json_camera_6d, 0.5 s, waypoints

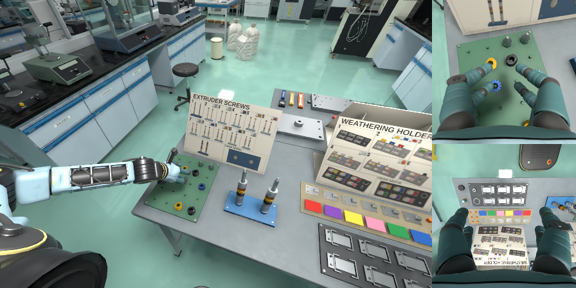R 502 125 234, 0 70 72, -95 -23 22, 112, tips 19 -66 131, 19 66 131, -19 66 131, -19 -66 131. L -142 116 741, 35 15 92, 84 38 -38, 36, tips 19 26 131, 19 -26 131, -19 -27 131, -19 26 131. Base. Head 19 46. Camera 688, 0 -70 -72
{"right": {"position": [0.502, 0.125, 0.234], "rotation": [-0.322, 0.680, -0.659, -0.947, -0.232, 0.223], "gripper": 0.112, "thumb": [0.019, -0.066, 0.131], "index": [0.019, 0.066, 0.131], "middle": [-0.019, 0.066, 0.131], "ring": [-0.019, -0.066, 0.131]}, "left": {"position": [-0.142, 0.116, 0.741], "rotation": [0.411, -0.911, -0.008, 0.841, 0.383, -0.381], "gripper": 0.036, "thumb": [0.019, 0.026, 0.131], "index": [0.019, -0.026, 0.131], "middle": [-0.019, -0.027, 0.131], "ring": [-0.019, 0.026, 0.131]}, "base": [0.000, 0.000, 0.000], "head": [0.329, 0.801]}

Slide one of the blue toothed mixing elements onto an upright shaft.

{"right": {"position": [0.502, 0.125, 0.233], "rotation": [-0.322, 0.679, -0.660, -0.947, -0.232, 0.223], "gripper": 0.112, "thumb": [0.019, -0.066, 0.131], "index": [0.019, 0.066, 0.131], "middle": [-0.019, 0.066, 0.131], "ring": [-0.019, -0.066, 0.131]}, "left": {"position": [-0.158, 0.112, 0.756], "rotation": [0.400, -0.917, -0.007, 0.852, 0.374, -0.366], "gripper": 0.037, "thumb": [0.019, 0.026, 0.131], "index": [0.019, -0.027, 0.131], "middle": [-0.019, -0.027, 0.132], "ring": [-0.019, 0.027, 0.131]}, "base": [0.000, 0.000, 0.000], "head": [0.329, 0.801]}
